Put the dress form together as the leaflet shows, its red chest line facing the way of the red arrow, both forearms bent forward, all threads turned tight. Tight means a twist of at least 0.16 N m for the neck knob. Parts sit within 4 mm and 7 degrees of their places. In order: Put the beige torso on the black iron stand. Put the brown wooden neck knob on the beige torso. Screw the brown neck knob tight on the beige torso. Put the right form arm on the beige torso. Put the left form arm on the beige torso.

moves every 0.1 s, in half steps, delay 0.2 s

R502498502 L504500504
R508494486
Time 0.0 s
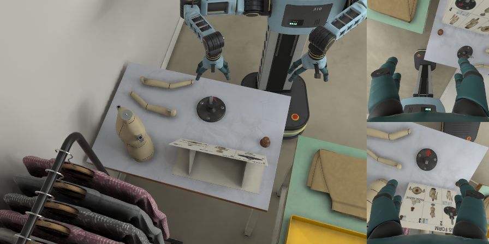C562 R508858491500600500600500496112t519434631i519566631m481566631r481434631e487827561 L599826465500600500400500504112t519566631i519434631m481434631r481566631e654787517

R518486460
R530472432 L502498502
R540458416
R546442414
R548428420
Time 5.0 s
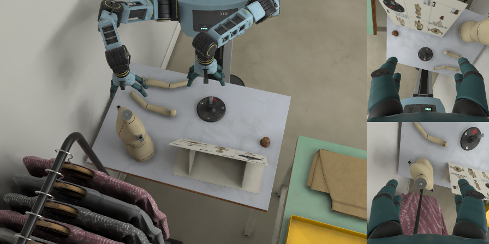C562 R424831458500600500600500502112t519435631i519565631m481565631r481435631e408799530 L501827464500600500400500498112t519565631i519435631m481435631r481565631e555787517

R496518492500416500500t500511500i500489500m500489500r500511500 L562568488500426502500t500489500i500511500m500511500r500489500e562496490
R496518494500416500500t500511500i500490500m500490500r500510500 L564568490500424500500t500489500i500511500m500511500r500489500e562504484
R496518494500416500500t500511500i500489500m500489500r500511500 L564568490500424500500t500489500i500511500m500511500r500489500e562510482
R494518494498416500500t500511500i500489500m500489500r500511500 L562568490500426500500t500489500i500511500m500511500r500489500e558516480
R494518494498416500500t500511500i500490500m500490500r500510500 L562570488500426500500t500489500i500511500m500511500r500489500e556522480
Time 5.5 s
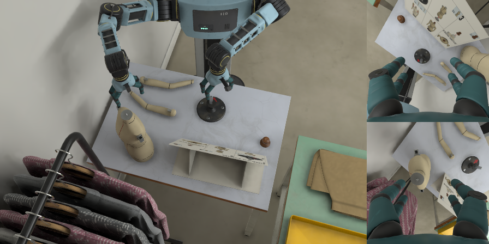C562 R422836456500600501579499561079t519453631i519549632m481549632r481451632e407802528 L514842461500600500416500446078t519547631i519452631m481452631r481548631e569785515

R494518494498416502500t500504500i500490500m500490500r500510500 L562570488500424500500t500489500i500511500m500511500r500489500e556528478
R496518494500416502500t500504500i500496500m500496500r500504500 L562570488500424500500t500488500i500511500m500511500r500489500e554530480
R496518494500416502500t500503500i500496500m500496500r500504500 L562570490500424500500t500489500i500512500m500512500r500488500e552532480
R496516494500416500500t500503499i500497499m500497499r500503499 L562568490500426500500t500495500i500510500m500510500r500489500e550536482
R494518494500416500500t500510499i500485498m500485498r500515498 L558562490500432500500t500496500i500505500m500505500r500495500e544534484
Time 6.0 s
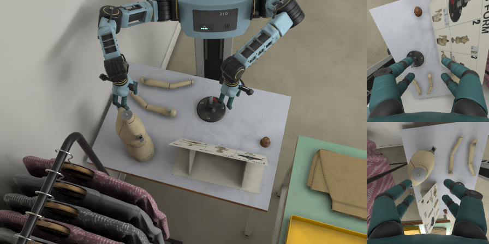C562 R421840454500600500526500597059t519463631i519538632m481538632r481462632e406805527 L527858458499600500460500408046t519530631i519467632m481467632r481533631e582791511

R494518494500416500500t500504499i500495499m500495499r500505499 L550554492500442498500t500497499i500503499m500503499r500497499e536532486
R494518494500418500500t500499500i500501500m500501500r500499500 L532534496500462498500t500492498i500509498m500509498r500492498e522522490
R496518494498418500500 L516516500t500499500i500502500m500502500r500498500
R494518494498416500500 L504502502500494500500
R494518494500416500500
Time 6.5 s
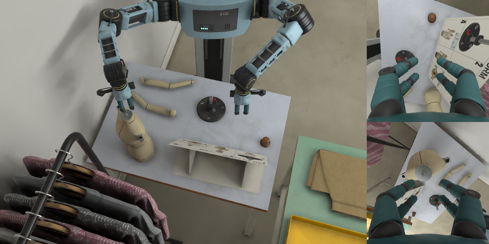C562 R419844452500600500462499592051t519466631i519533631m481533631r481467631e406807525 L537869456500600500498500400029t519522630i519477631m481477631r481524630e590796509

R494516494500416500500
R496518494500416500500
R496518494498416500500 L504500502
R496518494500416500500
R496518494500416500500e506504490
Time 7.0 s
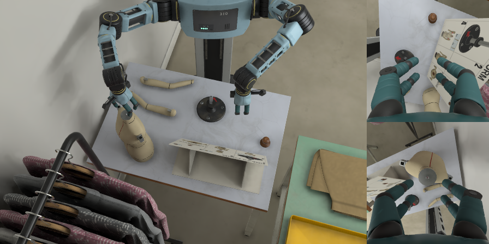C562 R417849450500600500413500550054t519465631i519535631m481535631r481465631e405810524 L536869456500600500499500400034t519525631i519475631m481475631r481525631e590796509

R496518494500422500500
R498510496498446500500
hold
R502498502500492500500
hold
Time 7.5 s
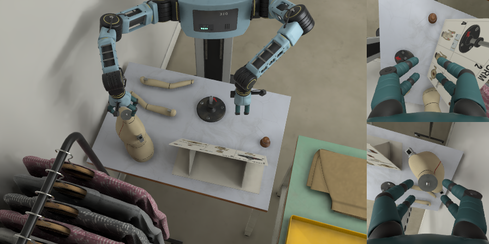C562 R416852448500600500400500502054t519465631i519535631m481535631r481465631e406812523 L536869456500600500499500400034t519525631i519475631m481475631r481525631e590796509

R502498502
hold
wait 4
R504496506 L504498504
hold
hold
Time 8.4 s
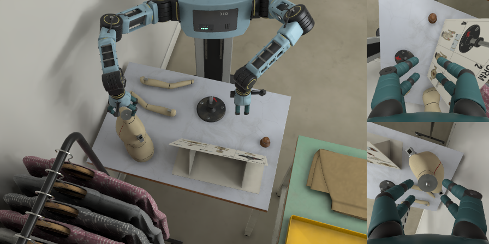C562 R416852448500600500400500502054t519465631i519535631m481535631r481465631e406811523 L537869456500600500499500400034t519525631i519475631m481475631r481525631e590796509

hold
hold
R502516502498500500500
R502532502
R502544502
R502546504
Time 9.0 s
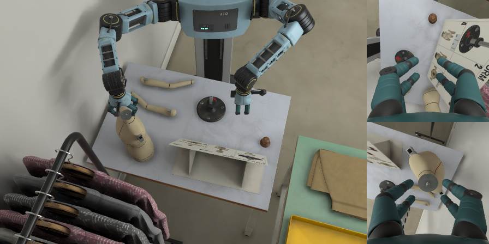C562 R416855448500600500400500502054t519465631i519535631m481535631r481465631e405812524 L537869456500600500499500400034t519525631i519475631m481475631r481525631e590796509

R502542502
R502534502
R502526502
R502518504
R502510504
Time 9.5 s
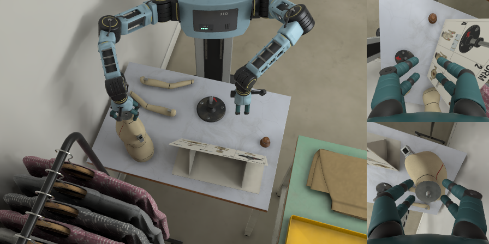C562 R416864448500600500400500502054t519465631i519535631m481535631r481465631e403816524 L537869456500600500499500400034t519525631i519475631m481475631r481525631e590796509

hold
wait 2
Rt500505500i500495500m500495500r500505500
hold
Rt500505500i500495500m500495500r500505500
Rt500505500i500495500m500495500r500505500
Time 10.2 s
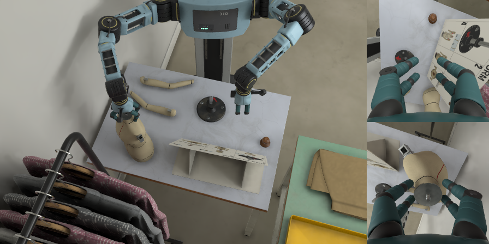C562 R416865448500600500400500502050t519467631i519534631m481534631r481466631e403816524 L537869456500600500499500400034t519525631i519475631m481475631r481525631e590796509

Rt500505500i500495500m500495500r500505500
Rt500505500i500495500m500495500r500505500
Rt500499500i500495500m500495500r500505500
Ri500495500m500500499r500505500
Rt500501500i500499500m500499500r500501500
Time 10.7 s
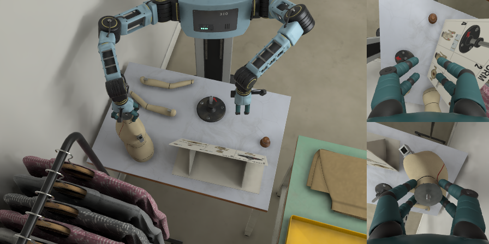C562 R416865448500600500400500502038t519472631i519527631m481528631r481474631e403816524 L537869456500600500499500400034t519525631i519475631m481475631r481525631e590796509

Rt500512497i500486496m500485496r500515496
Rt500522493i500472489m500470489r500529488
Rt500528489i500462481m500460481r500539480
Ri500463481m500462481
hold
R502494502
R502480502
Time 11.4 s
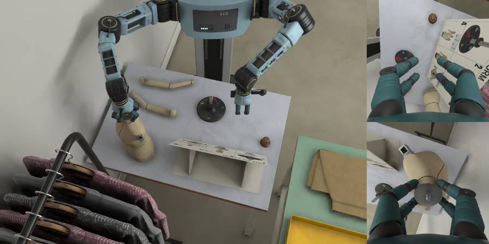C562 R416865448500600500400500502031t519476630i519523631m481524631r481477630e403816524 L537869456500600500499500400034t519525631i519475631m481475631r481525631e590796509

R504462504
R508440506498508500500
R514426510498516500500 L504498506
R522414514500528500500
R528416516500538500500
R534424518500544500500
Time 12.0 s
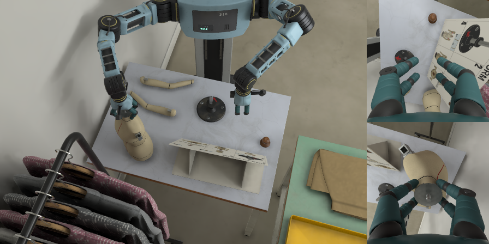C562 R417856449500600499400500508031t519476630i519523631m481524631r481477630e404813524 L536869456500600500499500400034t519525631i519475631m481475631r481525631e591796509

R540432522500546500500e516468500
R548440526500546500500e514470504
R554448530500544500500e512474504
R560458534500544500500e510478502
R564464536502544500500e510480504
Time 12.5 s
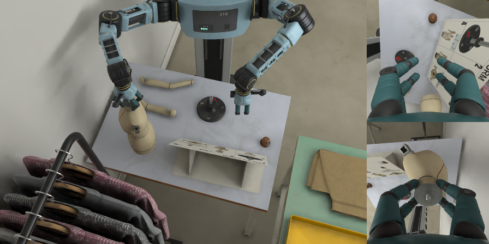C562 R425842453500600499409500541031t519476630i519523631m481524631r481477630e406806526 L536869456500600500499500400034t519525631i519475631m481475631r481525631e591796509

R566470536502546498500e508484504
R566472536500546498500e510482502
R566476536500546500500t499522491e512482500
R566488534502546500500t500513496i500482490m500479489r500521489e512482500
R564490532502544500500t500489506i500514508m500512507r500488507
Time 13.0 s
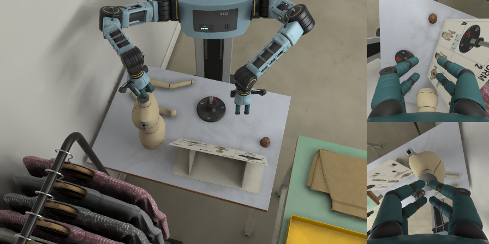C562 R439834460500600499429501570000t519492624i519502623m481506624r481495624e407802527 L537869457500600500499500400034t519525631i519475631m481475631r481525631e590796509

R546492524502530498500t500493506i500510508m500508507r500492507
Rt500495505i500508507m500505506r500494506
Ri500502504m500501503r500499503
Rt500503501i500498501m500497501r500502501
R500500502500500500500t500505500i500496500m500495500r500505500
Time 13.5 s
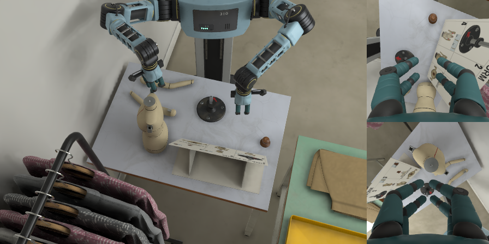C562 R449832465500600499447501585010t519485631i519511630m481512631r481488631e409800527 L537869457500600500499500400034t519525631i519475631m481475631r481525631e590796509

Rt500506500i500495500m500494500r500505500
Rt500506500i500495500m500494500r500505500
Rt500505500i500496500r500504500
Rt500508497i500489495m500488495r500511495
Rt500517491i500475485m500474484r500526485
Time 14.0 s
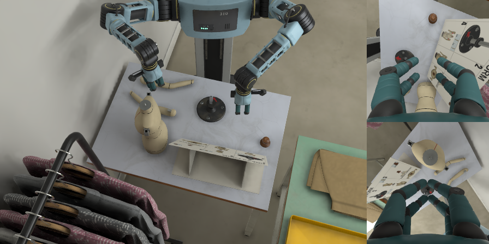C562 R449833465500600500447500585000t519492632i519507631m481507632r481493631e409800527 L537869456500600500499500400034t519525631i519475631m481475631r481525631e590796509

hold
R490516498500490500500t500509494i500483490m500483489r500517490
R474542490500476500500t500490500i500505498m500505498r500495498
R456566484500464500500t500474501i500527501m500527500r500474500
R446580480500458500500t500470501i500532501m500531501r500469501
R448578480500458500500t500477500
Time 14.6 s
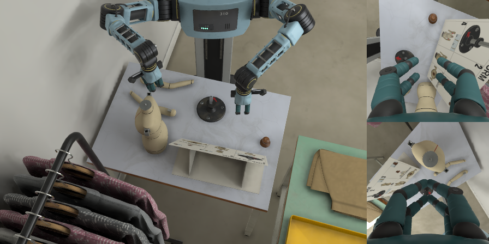C562 R446837464500600500440500580000t519490630i519506629m481507630r481493630e407803527 L537869457500600500499500400034t519525631i519475631m481475631r481525631e590796509

R456568482500462500500t500490500
R470546490500474500500
Ri500502500m500502500r500498500
R498506502
Ri500499500m500500499
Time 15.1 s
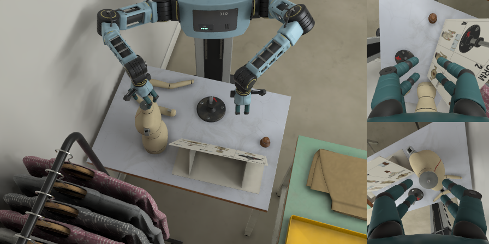C562 R436852460501600501421500561056t519464631i519536631m481536632r481464631e403810528 L537869456500600500499500400034t519525631i519475631m481475631r481525631e590796509

Rt500501500m500499500r500501500
R502498502
Rm500499500
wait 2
R502514502498500502500
R502532500
R502544500
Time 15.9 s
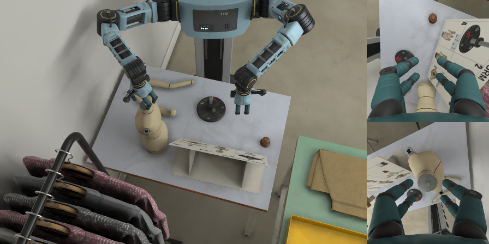C562 R436853460500600500420500560055t519465632i519536631m481535631r481465632e402810528 L537869457500600500499500400034t519525631i519475631m481475631r481525631e590796509

R500544500
R502540502e498508498
R502534502e498506500
R502524502e500504498
R502518502
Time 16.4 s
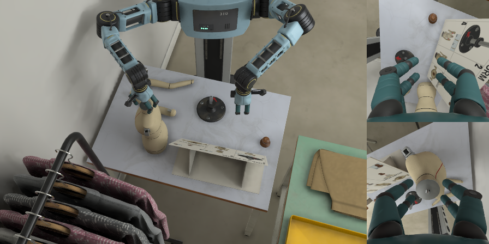C562 R436862459500600500420500560055t519465632i519535631m481535631r481465632e401813528 L537869456500600500499500400034t519525631i519475631m481475631r481525631e590796509

hold
hold
hold
hold
R502498504t500505500i500495500m500495500r500505500
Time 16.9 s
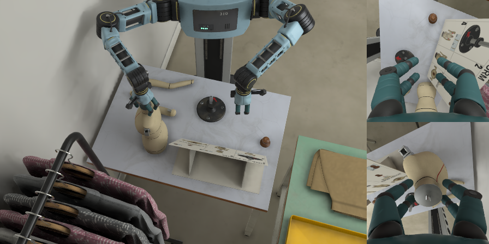C562 R436865459500600500420500560055t519465632i519535631m481535631r481465632e401814528 L537869457500600500499500400034t519525631i519475631m481475631r481525631e590796509

hold
Rt500505500i500495500m500495500r500505500
Rt500506500i500495500m500495500r500505500
Rt500506500i500495500m500495500r500506500
Rt500506500i500495500m500495500r500506500
Rt500501500i500495500m500498500r500506500
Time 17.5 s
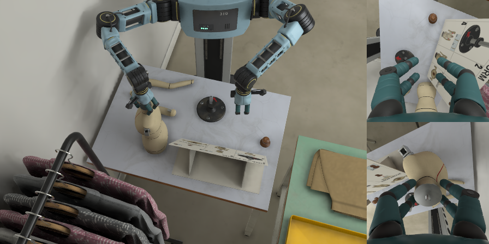C562 R436865459500600500420500560040t519473632i519529631m481529631r481471632e401814528 L537869457500600500499500400034t519525631i519475631m481475631r481525631e590796509

Ri500495500m500500499r500501500
Ri500495499r500500499
Rt500507498i500493498m500491498r500509497
Rt500517495i500480493m500477493r500525492
Rt500522492i500472489m500469489r500533487
Ri500473489r500531488
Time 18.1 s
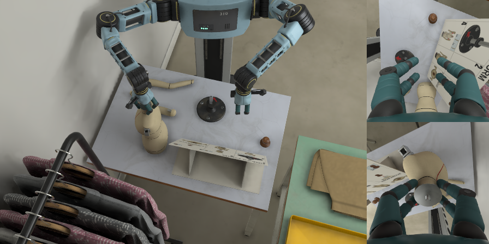C562 R436865459500600500420500560032t519475631i519524631m481527631r481474631e401814528 L537869456500600500499500400034t519525631i519475631m481475631r481525631e590796509

Ri500473489
R500488504t499517494
R502472504
R504452504498504500500t499519493i500471487m500469487r500531486
R508432506498510500500t499521492i500467485m500465485r500534484
R516416510498520500500t499524490i500464482m500462482r500537481
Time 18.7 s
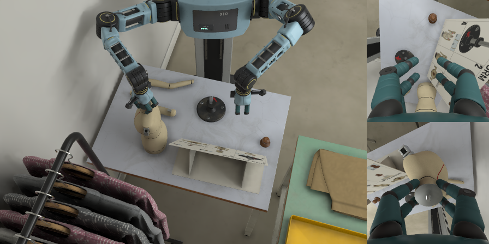C562 R436862459500600500421500561030t520477630i519523631m481526631r481476631e401813528 L536869456500600500499500400034t519525631i519475631m481475631r481525631e590796509

R522412512500532500500t499525489i500463480m500461480r500539479
R528416516500540500500
R536424520500544500500e522464496
R544432526500544502500e522464498
R554440530500544500500e522466498
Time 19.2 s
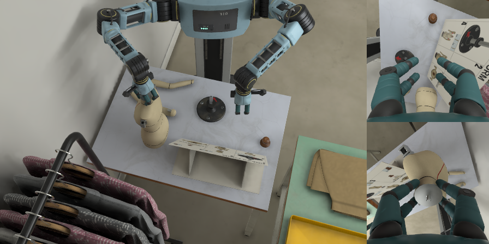C562 R440846461500600499438501578029t520478630i519522631m481526631r481476631e404807528 L537869456500600500499500400034t519525631i519475631m481475631r481525631e591796509

R562450534500544500500e522470496
R568460536500544500500e522472496
R568466538500544500500e522472496
R570470540500544500500e524472496
R570470540500546500500e526470496
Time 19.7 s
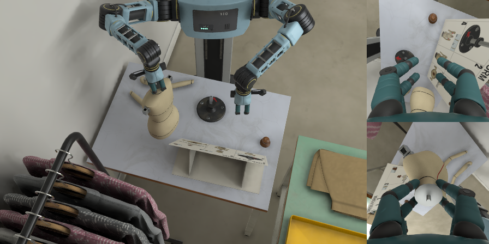C562 R453836468499600499468501595029t520478630i519522631m481526631r481476631e408800528 L537869456500600500499500400034t519525631i519475631m481475631r481525631e590796509

R570470540500544498500e530470496
R570470538500544498500e532470496
R570470538500544498500e534468496
R570470538500544500500e536466496
R570472540500544500500e538466498
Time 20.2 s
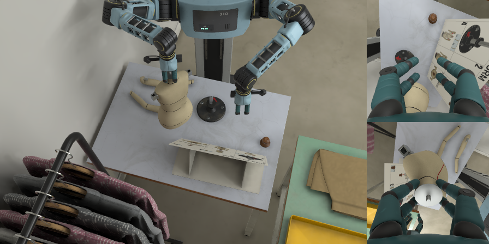C562 R468830476499600499503501600029t520478630i519522631m481526631r481476631e414793528 L537869456500600500499500400034t519525631i519475631m481475631r481525631e590796509

R572474540500544498500e540468500
R572476540500544498500e542468500
R570478542500544498500e542468502
R570480542500544498500e544470504
R570484542500544498500e546470504
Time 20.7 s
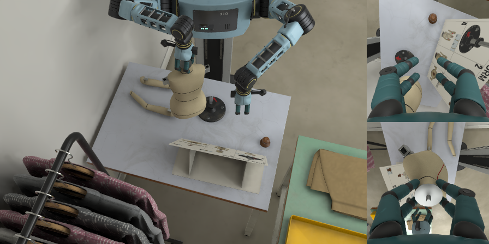C562 R484826485499600499536501593029t520478630i519522631m481526631r481476631e422786529 L537869456500600500499500400034t519525631i519475631m481475631r481525631e590796509

R570486542500544498500e548470506
R570492542500544498500
R570496542500544498500
R566508540500544498500t499524490r501539479
R556520536500540498500
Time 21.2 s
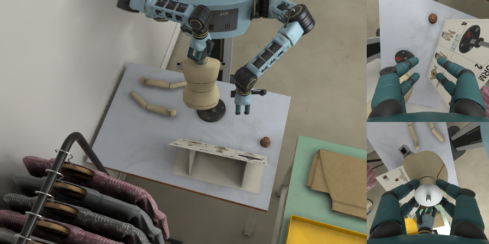C562 R499825494499600499566501575029t520478630i519522631m481526631r481476631e433779531 L537869456500600500499500400034t519525631i519475631m481475631r481525631e590796509

R540524526500532498500
R520516514
hold
hold
hold
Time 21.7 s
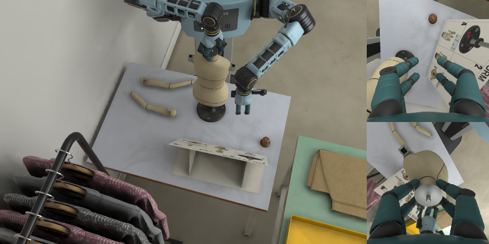C562 R507829498500600499580501560029t520478630i519522631m481526631r481476631e438776532 L537869456500600500499500400034t519525631i519475631m481475631r481525631e590796509

hold
hold
hold
R500494504
hold
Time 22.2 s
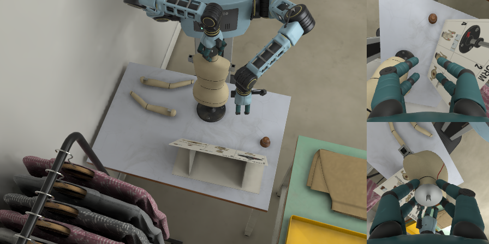C562 R507829498500600499580501560029t520478630i519522631m481526631r481476631e438776532 L537869456500600500499500400034t519525631i519475631m481475631r481525631e590796509

R498494504i501463479m501461480r501539479
hold
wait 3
R498498504
R498500504502498498500
R498504504
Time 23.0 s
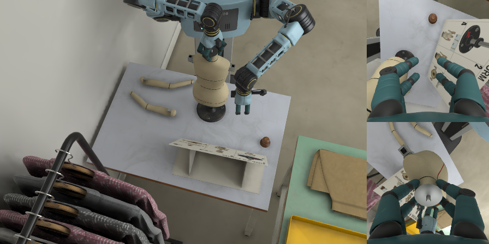C562 R507829498500600499580501560029t520478630i519522630m481526631r481476631e438776532 L537869456500600500499500400034t519525631i519475631m481475631r481525631e590796509

R500506504i501463479m501461480r501539479
R500508504i501463479m501461480r501539479
R500508504i501463479m501461480r501539479
R500506504i501463479m501461480r501539479
R498506504i501463479m501461480r501539479
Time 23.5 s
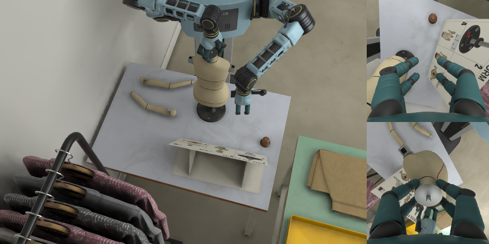C562 R507832499501600500580499561029t520478630i519522630m481526631r481476631e437777531 L537869456500600500499500400034t519525631i519475631m481475631r481525631e590796509

R498508502t498523491i501463479m501461480r501539479
R498508502i501463479m501461480r501539479
R500508502i501463479m501461480r501539479
R500508504i501463479m501461480r501539479
R500508504i501463479m501461480r501539479
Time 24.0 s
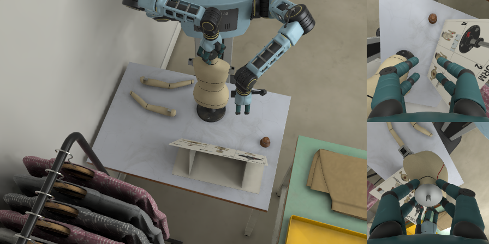C562 R507835498501600500580500560029t519477630i519522630m481526631r481476631e436778530 L537869456500600500499500400034t519525631i519475631m481475631r481525631e590796509

R500506504i501463479m501461480r501539479
R500506504i501463479m501461480r501539479
R500506504i501463479m501461480r501539479
R500508504i501463479m501461480r501539479
R500508504i501463479m501461480r501539479
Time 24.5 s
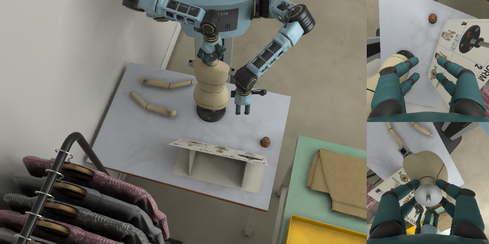C562 R507838499501600500580500560029t519477630i519522630m481526631r481476631e436778530 L537869456500600500499500400034t519525631i519475631m481475631r481525631e590796509

R500508504i501463479m501461480r501539479
R500508502i501463479m501461480r501539479
R500508502i501463479m501461480r501539479
R500508504i501463479m501461480r501539479
R500508504i501463479m501461480r501539479
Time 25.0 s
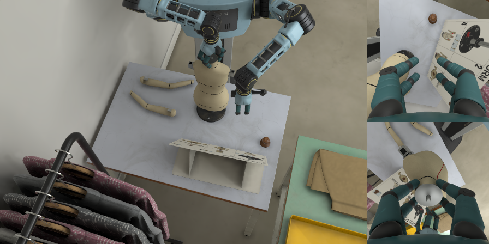C562 R507841498501600500580500561029t519477630i519522630m481526631r481476631e436779529 L537869456500600500499500400034t519525631i519475631m481475631r481525631e590796509

R500506504i501463479m501461480r501539479
R498506504i501463479m501461480r501539479
R500506504i501463479m501461480r501539479
R500508502i501463479m501461480r501539479
R500508502i501463479m501461480r501539479
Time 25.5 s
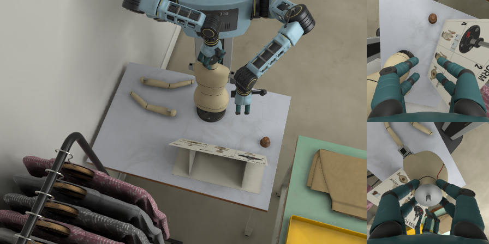C562 R507844499501600500580500560029t519477630i519522630m481526631r481476631e436779528 L537869456500600500499500400034t519525631i519475631m481475631r481525631e590796509

R500508504i501463479m501461480r501539479
R500508504i501463479m501461480r501539479
R500508504i501463479m502461480r501539479
R500506504i501463479m502461480r501539479
R500506504i501463479m502461480r501539479e506498500
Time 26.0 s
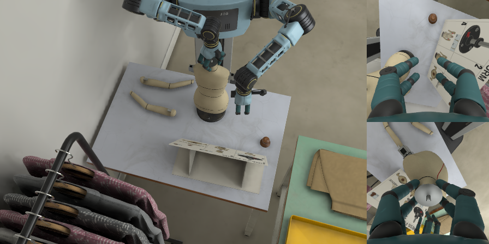C562 R507847499501600500580500561029t519477630i519522630m481526631r481476631e437780527 L537869456500600500499500400034t519525631i519475631m481475631r481525631e590796509

R500494502i501463479m502461480r501539479e502502498
R500494502i501463479m502461480r501539479
Ri501463479m502461480r501539479
Ri501463479m502461480r501539479
Ri501463479m502461480r501539479
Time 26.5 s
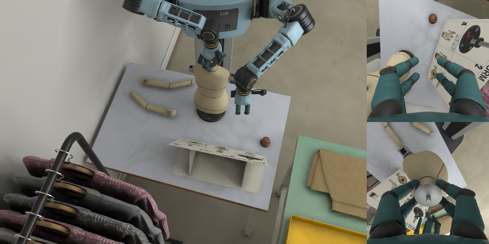C562 R507848498501600500580500561029t519477630i519522630m481526631r481476631e437780527 L537869456500600500499500400034t519525631i519475631m481475631r481525631e590796509

Ri501463479m502461480r502539479
R500500504t499518494i501471486m501469487r501531486 L504502502
Rt500506498i500489497m500489497r500511497 L518524498e518522490
Rt500499500i500501500m500501500r500499500 L538550494e532536488
Rt500497500i500503500m500503500r500497500 L556574490e546554486
